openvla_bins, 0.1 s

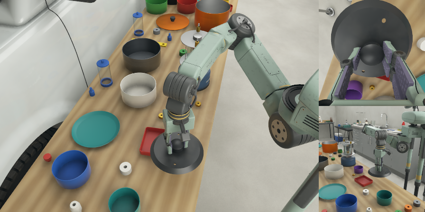R 57 123 880, 2 70 72, -98 16 -13, 42. Base. Camera 847, -1 -70 -71

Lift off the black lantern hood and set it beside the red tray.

125 146 125 128 128 128 77 128 128 128
